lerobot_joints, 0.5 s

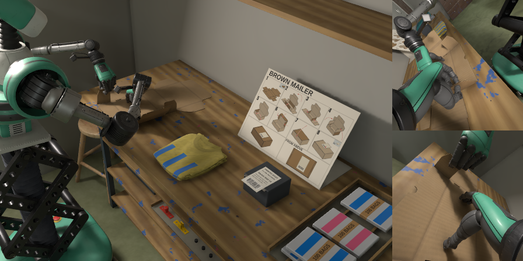R joints 55 28 -60 89 73 -61 -34, 493 5 11, 2 2 -100, 20 98 2, 96, tips 16 -20 119, 21 114 120, 4 114 121, -13 114 117, -28 111 97. L joints 43 51 -44 107 90 -74 -53, 423 138 51, 0 -1 -100, 3 100 -1, 0, tips 17 -37 106, 20 -52 107, 6 -44 68, -10 -40 60, -21 -40 55. Torso joints 246. Base. Camera -304 -1476 1060, 50 65 -58, 79 -61 0
{"right_j1.pos": 54.6, "right_j2.pos": 28.4, "right_j3.pos": -60.2, "right_j4.pos": 89.3, "right_j5.pos": 72.7, "right_j6.pos": -61.2, "right_j7.pos": -33.6, "right_grip.pos": 100, "right_thumb_x.pos": 16.3, "right_thumb_y.pos": -19.6, "right_thumb_z.pos": 119.0, "right_index_x.pos": 21.2, "right_index_y.pos": 113.6, "right_index_z.pos": 119.7, "right_middle_x.pos": 3.8, "right_middle_y.pos": 113.9, "right_middle_z.pos": 121.3, "right_ring_x.pos": -12.7, "right_ring_y.pos": 113.9, "right_ring_z.pos": 117.4, "right_little_x.pos": -28.4, "right_little_y.pos": 111.3, "right_little_z.pos": 97.4, "left_j1.pos": 42.6, "left_j2.pos": 51.1, "left_j3.pos": -43.7, "left_j4.pos": 106.8, "left_j5.pos": 89.9, "left_j6.pos": -74.5, "left_j7.pos": -53.3, "left_grip.pos": 0, "left_thumb_x.pos": 16.8, "left_thumb_y.pos": -37.4, "left_thumb_z.pos": 105.6, "left_index_x.pos": 19.6, "left_index_y.pos": -51.5, "left_index_z.pos": 107.0, "left_middle_x.pos": 6.3, "left_middle_y.pos": -43.6, "left_middle_z.pos": 68.2, "left_ring_x.pos": -9.8, "left_ring_y.pos": -40.0, "left_ring_z.pos": 60.4, "left_little_x.pos": -21.1, "left_little_y.pos": -40.2, "left_little_z.pos": 54.6, "t1.pos": 245.9, "forward.pos": 0.0, "left.pos": 0.0, "turn_left.pos": 0.0}

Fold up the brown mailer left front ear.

{"right_j1.pos": 55.2, "right_j2.pos": 27.0, "right_j3.pos": -61.8, "right_j4.pos": 86.7, "right_j5.pos": 71.6, "right_j6.pos": -62.9, "right_j7.pos": -33.1, "right_grip.pos": 100, "right_thumb_x.pos": 17.9, "right_thumb_y.pos": -20.2, "right_thumb_z.pos": 118.9, "right_index_x.pos": 21.1, "right_index_y.pos": 113.7, "right_index_z.pos": 119.7, "right_middle_x.pos": 4.3, "right_middle_y.pos": 107.0, "right_middle_z.pos": 124.3, "right_ring_x.pos": -12.7, "right_ring_y.pos": 114.4, "right_ring_z.pos": 117.4, "right_little_x.pos": -28.6, "right_little_y.pos": 111.2, "right_little_z.pos": 97.6, "left_j1.pos": 49.7, "left_j2.pos": 41.8, "left_j3.pos": -45.6, "left_j4.pos": 91.7, "left_j5.pos": 88.3, "left_j6.pos": -78.1, "left_j7.pos": -58.5, "left_grip.pos": 0, "left_thumb_x.pos": 19.4, "left_thumb_y.pos": -53.8, "left_thumb_z.pos": 96.1, "left_index_x.pos": 22.5, "left_index_y.pos": -36.3, "left_index_z.pos": 96.4, "left_middle_x.pos": 6.3, "left_middle_y.pos": -43.7, "left_middle_z.pos": 64.2, "left_ring_x.pos": -9.8, "left_ring_y.pos": -41.0, "left_ring_z.pos": 58.1, "left_little_x.pos": -21.3, "left_little_y.pos": -41.3, "left_little_z.pos": 51.9, "t1.pos": 245.0, "forward.pos": 0.0, "left.pos": 0.1, "turn_left.pos": 0.0}
